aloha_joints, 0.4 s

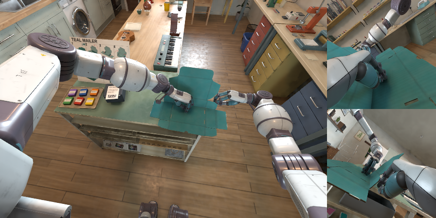R joints 46 29 -17 50 117 -91 -101, 704 -261 833, 6 72 -69, 4 69 73, 0, tips 20 50 152, 30 64 155, 5 64 154. L joints 94 28 -120 86 -20 22 86, 632 -65 820, 0 -28 -96, -1 96 -28, 0, tips 20 -62 147, 35 -58 153, 5 -63 153. Torso joints 536. Base. Head 8 55. Camera 139 10 1503, 57 8 -82, 14 -99 0
[1.643, 0.495, -2.095, 1.503, -0.352, 0.386, 1.507, 0.00, 0.020, -0.062, 0.147, 0.035, -0.058, 0.153, 0.005, -0.063, 0.153, 0.804, 0.506, -0.299, 0.879, 2.045, -1.592, -1.758, 0.00, 0.020, 0.050, 0.152, 0.030, 0.064, 0.155, 0.005, 0.064, 0.154, 0.536, 0.000, 0.000, 0.000, 0.141, 0.961]

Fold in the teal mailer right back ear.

[1.635, 0.489, -2.098, 1.490, -0.355, 0.386, 1.502, 0.00, 0.019, -0.050, 0.150, 0.032, -0.064, 0.155, 0.005, -0.064, 0.154, 0.589, 0.578, -0.223, 1.205, 2.093, -1.410, -1.643, 0.00, 0.021, 0.051, 0.152, 0.030, 0.062, 0.154, 0.005, 0.063, 0.154, 0.535, 0.000, 0.000, 0.000, 0.140, 0.959]
